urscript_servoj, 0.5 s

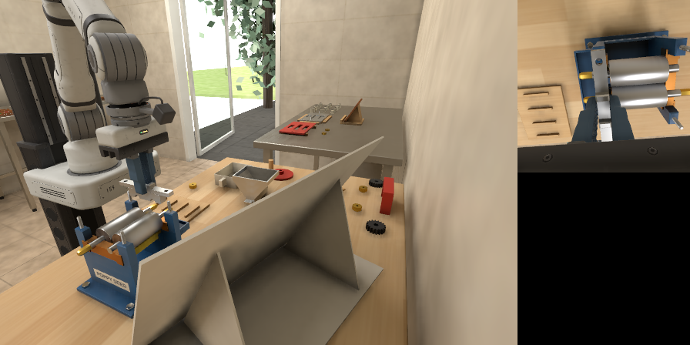R joints 25 24 99 0 57 -23, 541 -220 1023, 0 1 -100, -3 -100 -1, 13. Torso joints 498. Base. Camera 935 -554 1245, -39 83 -39, 91 41 -2
servoj([0.4306, 0.4235, 1.7248, 0.0069, 1.0002, -0.4064])
rq_move(224)
set_torso([0.498])
set_base([0.000, 0.000, 0.0000])

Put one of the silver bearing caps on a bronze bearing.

servoj([0.4290, 0.4295, 1.7385, 0.0047, 0.9780, -0.4040])
rq_move(255)
